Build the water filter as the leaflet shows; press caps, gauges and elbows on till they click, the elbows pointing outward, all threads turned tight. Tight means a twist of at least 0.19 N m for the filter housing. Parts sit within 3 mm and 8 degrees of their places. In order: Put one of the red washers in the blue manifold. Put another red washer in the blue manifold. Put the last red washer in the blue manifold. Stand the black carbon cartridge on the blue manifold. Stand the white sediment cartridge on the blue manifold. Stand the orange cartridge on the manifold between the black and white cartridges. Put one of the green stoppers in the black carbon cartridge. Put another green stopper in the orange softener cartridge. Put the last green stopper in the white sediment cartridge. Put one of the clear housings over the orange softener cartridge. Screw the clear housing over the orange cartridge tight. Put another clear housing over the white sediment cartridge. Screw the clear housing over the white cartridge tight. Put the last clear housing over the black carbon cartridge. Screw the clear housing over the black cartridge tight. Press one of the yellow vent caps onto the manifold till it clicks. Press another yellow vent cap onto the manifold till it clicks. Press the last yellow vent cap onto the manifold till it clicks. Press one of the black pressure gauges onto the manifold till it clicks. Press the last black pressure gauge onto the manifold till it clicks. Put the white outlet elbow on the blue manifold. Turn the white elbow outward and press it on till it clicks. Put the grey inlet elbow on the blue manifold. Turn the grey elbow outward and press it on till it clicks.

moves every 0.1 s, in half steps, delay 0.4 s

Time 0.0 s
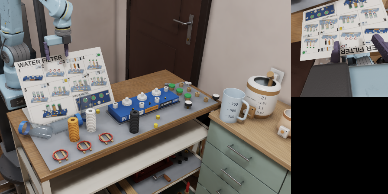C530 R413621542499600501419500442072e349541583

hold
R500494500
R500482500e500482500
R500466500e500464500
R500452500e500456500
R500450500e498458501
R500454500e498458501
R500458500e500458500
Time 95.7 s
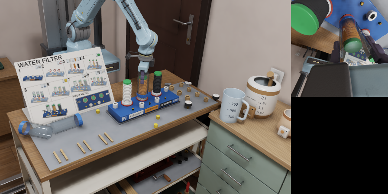C530 R502655564498600502484501401057e454547596

hold
hold
hold
hold
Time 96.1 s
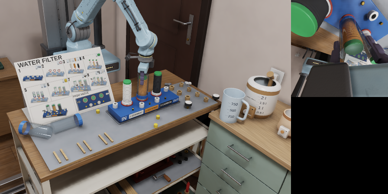C530 R502656564498600501484501401057e455547596

hold
R508498497501524502500
R516498494500554500500
R522498490500580500500
R523500484501600502500
R523500480499610503500
R518500476499612503500
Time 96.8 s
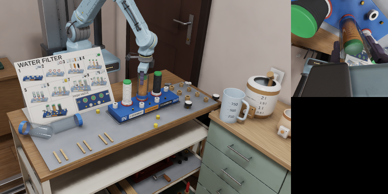C530 R503656564498600501471501404057e457547597

R513500472499614503500
R507500471499612503500
R503500472499614503500
R497500473501612504500
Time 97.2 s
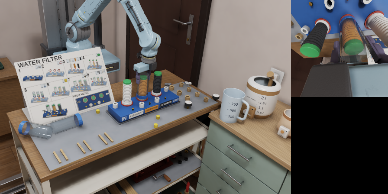C530 R507656561499600501413500451057e464550602

R492500474501612504500
R487500477501614504500
R483500482501612504500
R479500487501614504500
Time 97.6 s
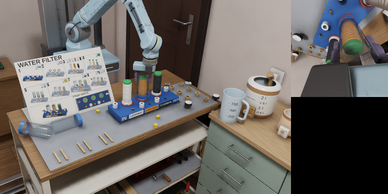C530 R508656555500600501406499533057e470553605

R477502491502614506500
R476502497503614505500
R478502503502616503500
R480502509502612503500
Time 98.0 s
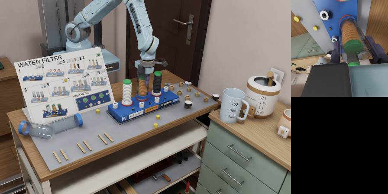C530 R504656551500600500462500592057e475556609

R487502509502586503500
R494502506502556503500
R498502504502544503500
R498502504504540502500
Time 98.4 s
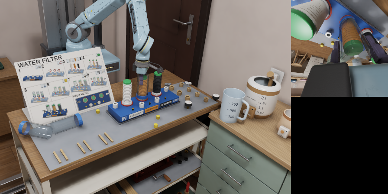C530 R498656551500600500543500590057e481559617

R499502506504540502500
R499502506504540502500
R499502506504540502500
R500502507504540502500
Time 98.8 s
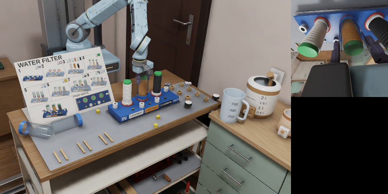C530 R495656553500600500576500565057e484561620

R500502507504542502500
R502502506504540502500
R502502506504540502500
R503502508504542502500
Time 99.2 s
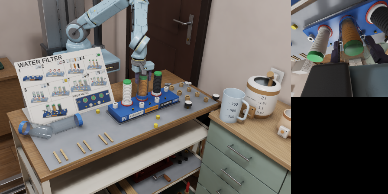C530 R494656554499600500591501541057e486562624

R502502511504550502500e530538523
R502502511504554502500e542558534
R504502507504536502500e531546520
hold
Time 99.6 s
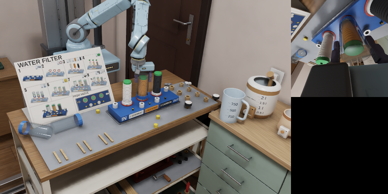C530 R494656556499600500599501514057e489565628

hold
R503502498504500502515
R501500497504496502500
R499498491504474502500
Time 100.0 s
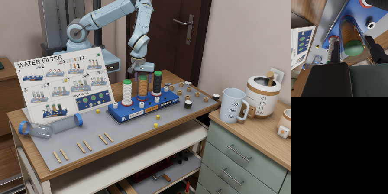C530 R494656558499600500599501485057e495573634

R497500485503448501500
R498500475502420499500
R502498470502398499500
R510498469502388499500
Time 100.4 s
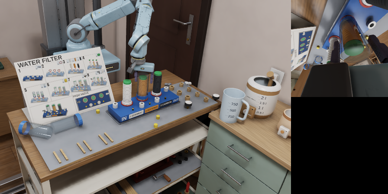C530 R494656558499600501599501489072e494572632

R520498472501386497500
R527498479501388497500
R532500486502388499500
R533500492502388499500
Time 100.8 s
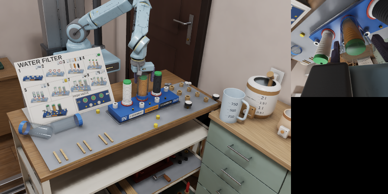C530 R494656553498600502586501551072e487565622

R535500498502386499500
R533498506501388497500
R532500515502388499500
R528498520502388499500
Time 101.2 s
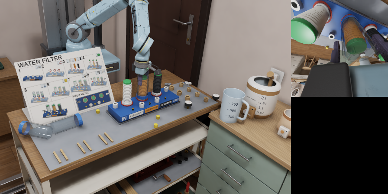C530 R500656549498600501517499599072e481561613

R522500526502388499500
R517500529502388499500
R511498534502388499500
R502498535502388499500
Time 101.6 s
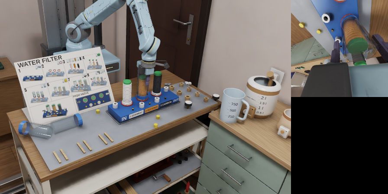C530 R507656550498600501436498577072e476557608

R495498535502386499500
R488500532502388499500
R483500528502388499500
R477500523501390497500
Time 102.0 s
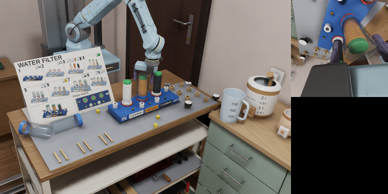C530 R510656557498600501400498502072e470553606

R471500517502388499500
R467498512502386499500
R467500505502390499500
R474500493502410499500
